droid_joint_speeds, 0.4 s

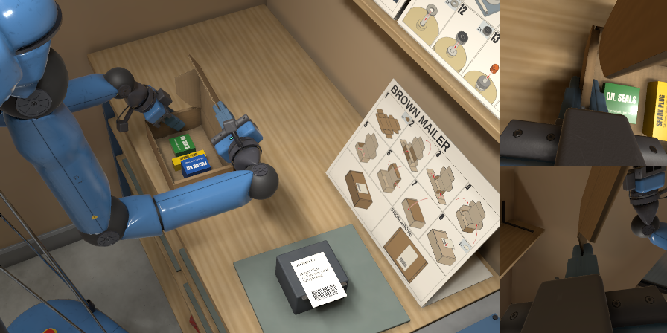R joints 31 2 90 90 -91 62, 508 -215 248, 51 86 0, -75 45 -50, 2. L joints -23 10 75 6 -49 -10, 570 -11 37, 51 -30 -81, -51 -86 0, 13. Torso joints 831. Base. Camera -300 -894 1255, 53 39 -75, 60 -80 1

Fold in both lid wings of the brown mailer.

[0.00, -0.08, -0.05, 0.01, -0.01, -1.81, 0.99, 0.00, 0.00, 0.00, 0.00, 0.00, 0.00, 1.00, 0.000, 0.000, 0.000, 0.000]
